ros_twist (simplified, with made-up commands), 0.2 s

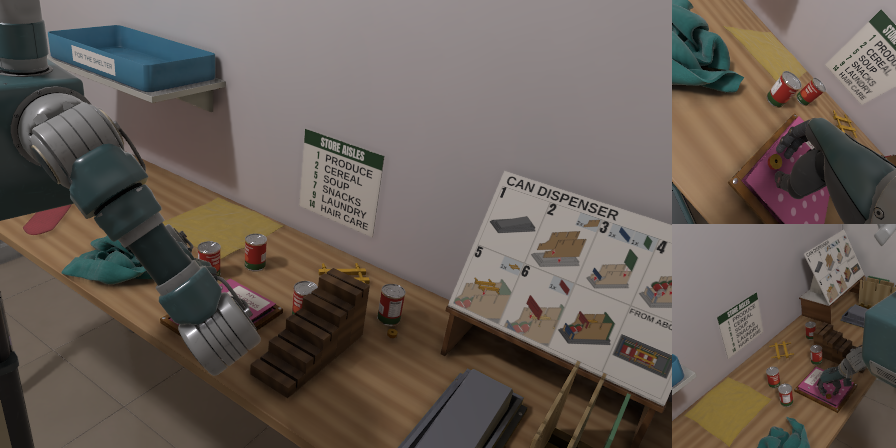R 325 -4 55, 0 1 -100, 89 45 0, 24, tips 9 28 124, 24 67 125, 5 67 125, -10 42 57, -22 41 51. Base. Camera -227 -974 861, 63 62 -47, 73 -68 10

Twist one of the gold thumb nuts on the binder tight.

twist: {linear: {x: 0.051, y: -0.111, z: 0.110}, angular: {x: 0.00, y: 0.00, z: -0.22}}
gripper: {position: 0.041}
thumb: {thumb_x: 0.016, thumb_y: -0.013, thumb_z: 0.005}
index: {index_x: -0.002, index_y: 0.014, index_z: 0.002}
middle: {middle_x: 0.000, middle_y: 0.013, middle_z: 0.002}
ring: {ring_x: 0.000, ring_y: -0.001, ring_z: 0.021}
little: {little_x: 0.004, little_y: -0.005, little_z: 0.020}
cmd_vel: {linear: {x: 0.000, y: 0.000}, angular: {z: 0.00}}
